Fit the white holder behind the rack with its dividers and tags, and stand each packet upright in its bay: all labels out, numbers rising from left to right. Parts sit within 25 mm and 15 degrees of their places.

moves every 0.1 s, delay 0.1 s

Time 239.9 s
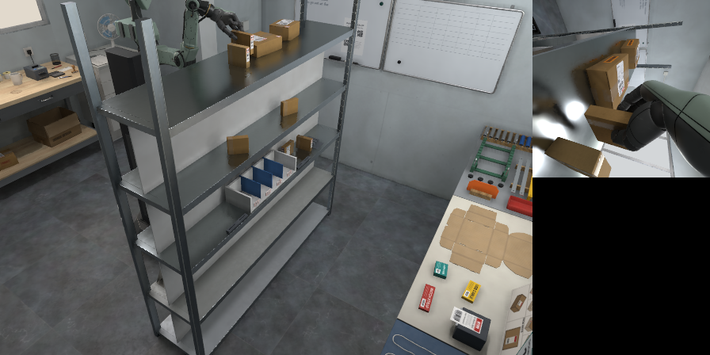C536 R464640751563564456557500582022t519535648i531576650m508576649r487552567e389677774

R500523500
R500519500
R500514500
R499508501
hold
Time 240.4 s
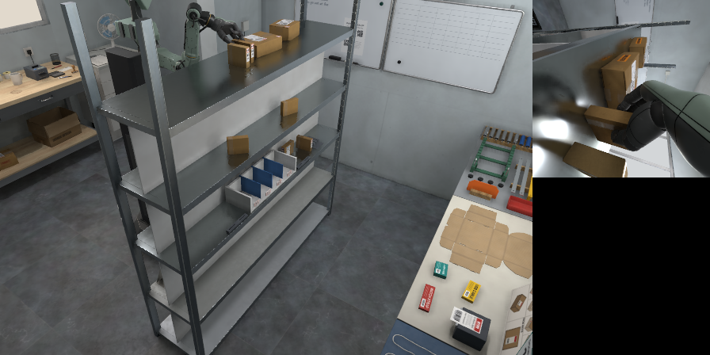C536 R464651750564562455558500582022t519535648i531576650m508576649r487552567e390689774

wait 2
Rt502516496
Rt501508498i499496499m500496498
Rt499500500i500501500m500500501
R500499500t500499500m500501500
R499499500i500501500
R499499500t500499500i500501500m500501500
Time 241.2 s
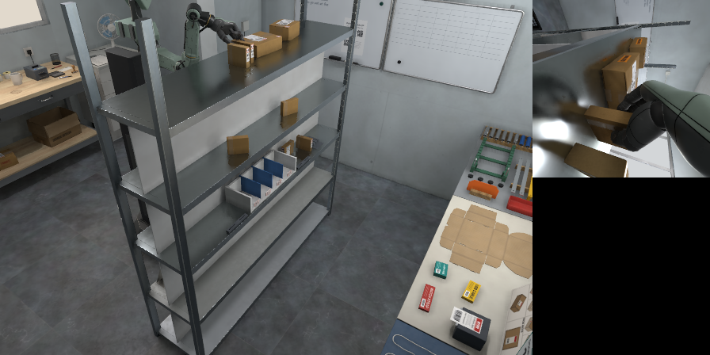C536 R464651751564562455557500582025t519533649i531577650m509577650r487552567e390690774

R499496501i500501500m500502500
R495486504t500495500i500505500m500506500r500499501
R490476507t500494500i500506500m500507500r500498506
R487469509t500496500i500505500r500497509
R486468509i500503500r500498508
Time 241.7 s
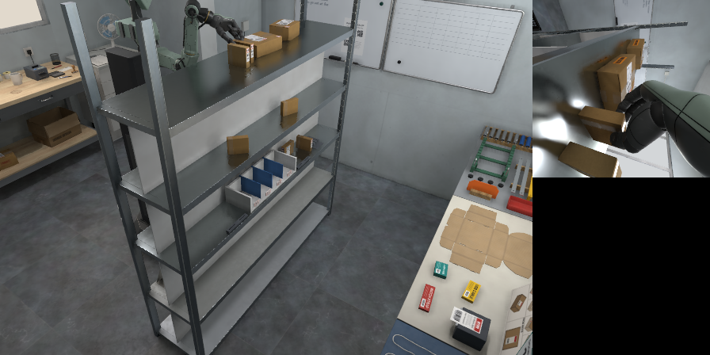C536 R462645752564562455557500582035t519529649i531582650m509583650r487550569e389685774

R491480506r500499506
R497494502
Rr500500502
Rr500500501
R501500500
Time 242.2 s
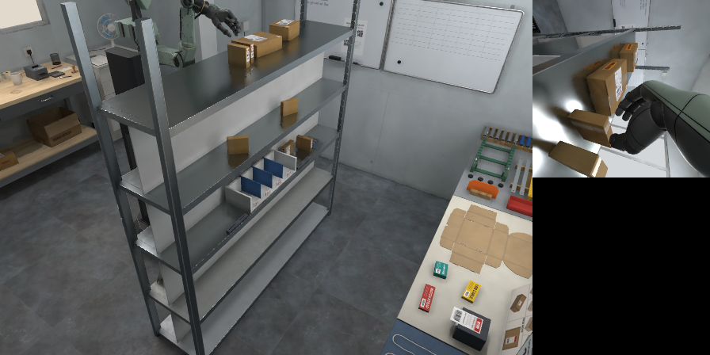C536 R458636755564562455558501582039t519527649i531585650m509585650r487548579e389678773

hold
R494499505501501498500
R486500512503501494500
R480504519504500491500
R477511525505500491500
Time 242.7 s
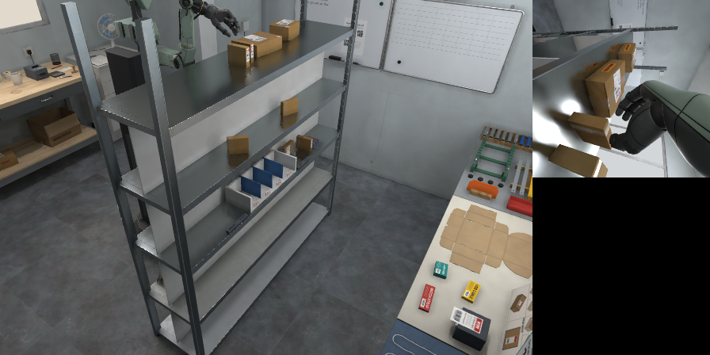C536 R456636757566560455558496581039t519527649i531585650m509585650r487548579e388681772

R476516529505500492500
R478522534504499493500
R480530538504499494500
R482537540504499495500
R484541541503498496500
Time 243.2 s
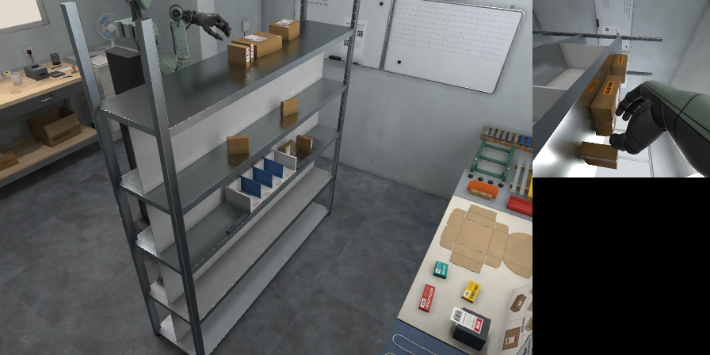C536 R444646774575552459557481580039t519527649i531585650m509585650r487548579e385703771

R487544540501497497500
R490547538500496498500
R493549536499495500500
R497551534498494502500
R502553531497494503500
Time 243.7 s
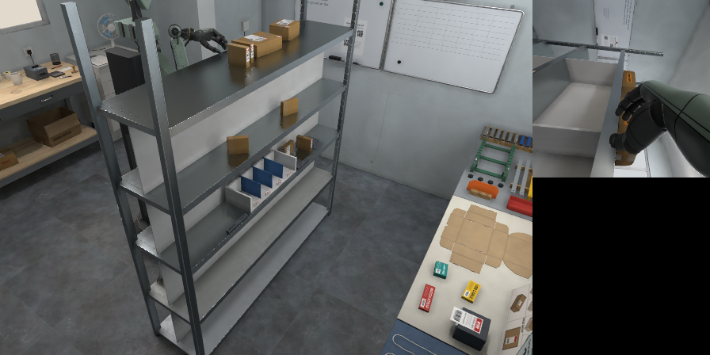C536 R437670795580548463551477583039t519527649i531585650m509585650r487548579e384731782

R506554527496493504500
R509554524495492505500
R512554521493492506500
R515555519492491506500
R518555518491491507500
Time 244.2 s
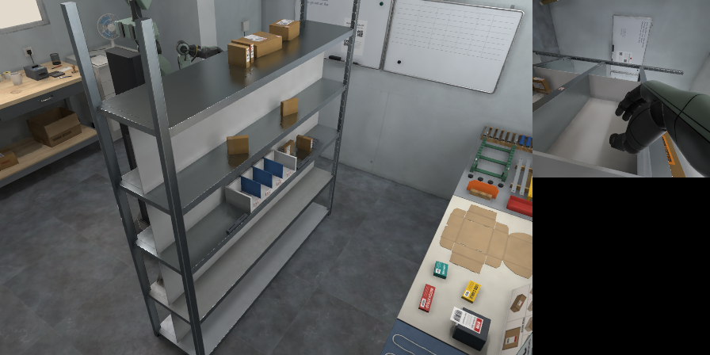C536 R441700810581550469541489590039t519527649i531585650m509585650r487548579e380756802

R520554517490491507500
R520553517489492507500
R520553517489492507500
R520553519488493507500
R520553521488494506500
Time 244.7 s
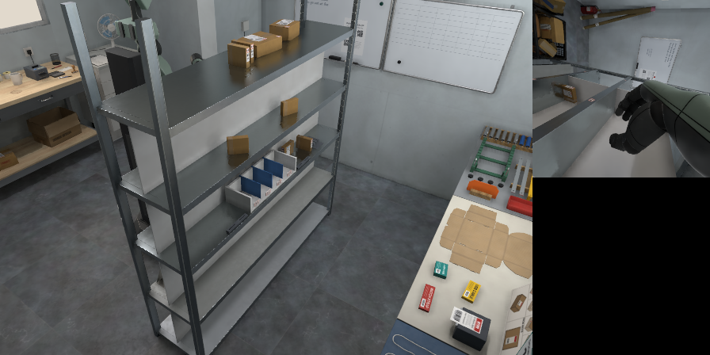C536 R452731820579555472525512596039t519527649i531585650m509585650r487548579e373771821

R519552524488494505500
R518551526487495504500
R518551527487496504500
R517551528487496503500
R517551528488496501500
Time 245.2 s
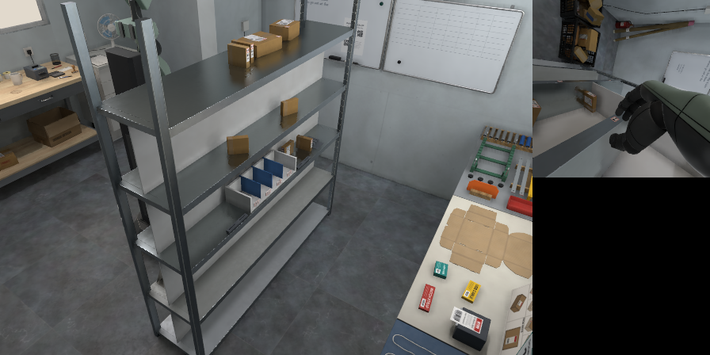C536 R463760833577555467513537592039t519527649i531585650m509585650r487548579e364779838

R517551527488496500500
R518551526489495500500
R519551526489495500500
R519552524490495500500
R520552523491494499500
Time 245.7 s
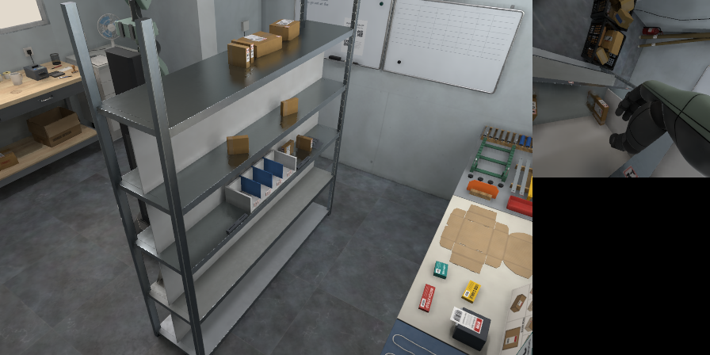C536 R473789847578548461505558581039t519527649i531585650m509585650r487548579e355783848

R521553521491493499500
R522553519490493499500
R523552518491492499500
R523549515491492499500
R524544510492492498500
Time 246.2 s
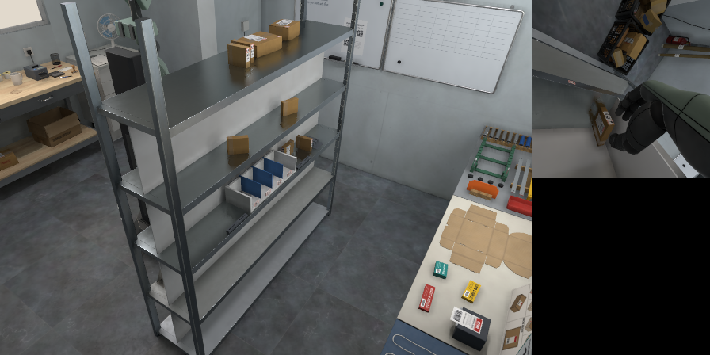C536 R484819859583541463495572569039t519527649i531585650m509585650r487548579e357783853

R523538505493492499500
R520527500494493499500
R515515497496495499500
R508506497498498500500
hold
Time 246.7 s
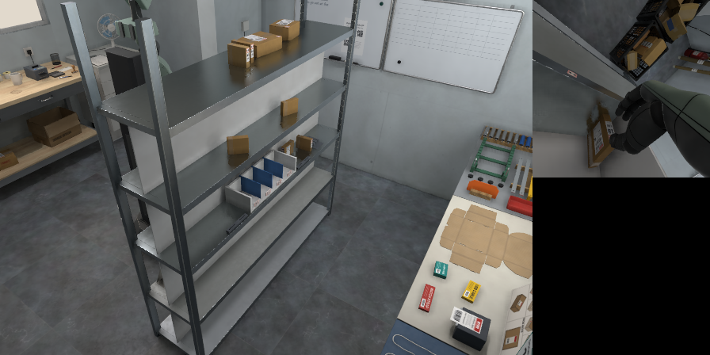C536 R495838861589534468489582557039t519527649i531585650m509585650r487548579e366779855

hold
hold
hold
hold
R501499500
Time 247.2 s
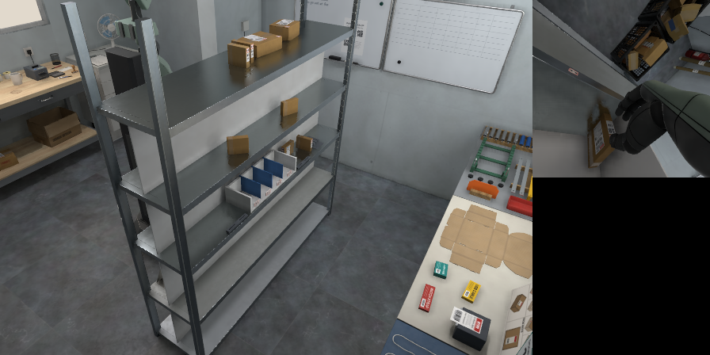C536 R496838861589534469489582557039t519527649i531585650m509585650r487548579e367778855

R502499500
hold
R500500500
hold
R500500500
R505503496
R513508491
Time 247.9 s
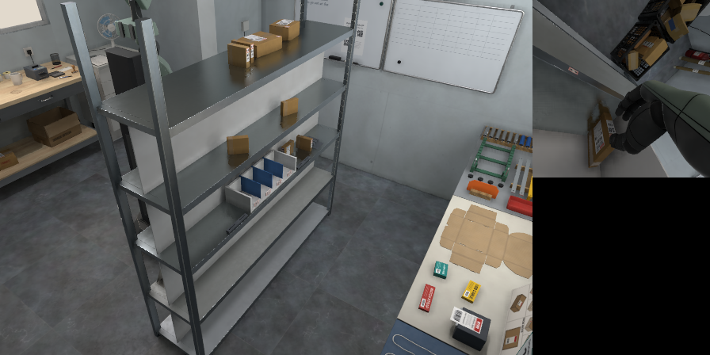C536 R497837861589534468489582557039t519527649i531585650m509585650r487548579e368778855

R520510488
R523511487501499500500
R520507489
R515502491
R511499494
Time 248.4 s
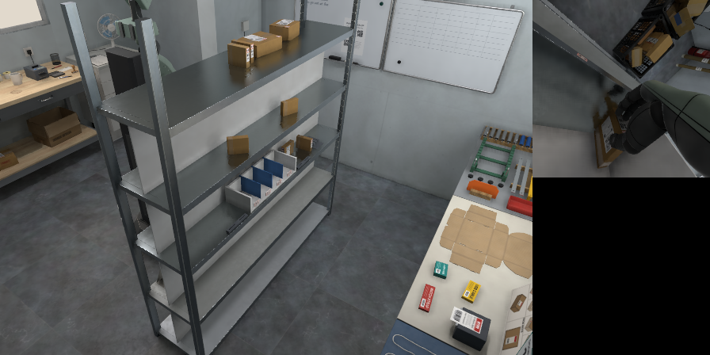C536 R507842855589534469489581557039t519527649i531585650m509585650r487548579e379771853

R509499495
R505499493
R500499488
R498500484
R498500483m500498501
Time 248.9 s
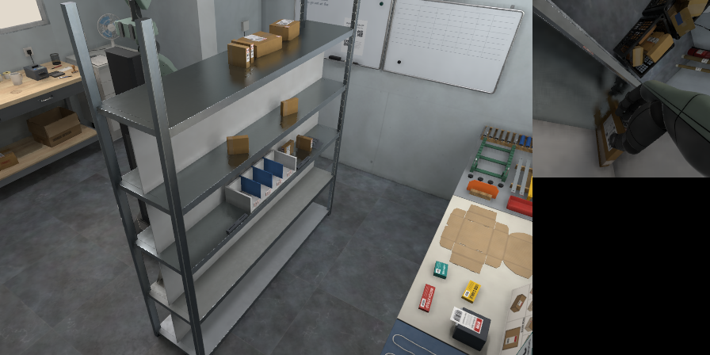C536 R509842852589535470487581557040t519527649i531585650m508587649r487548579e383768852

R499499484
R501499484
R502499483m499498501
R503499483m499498501
R504499483
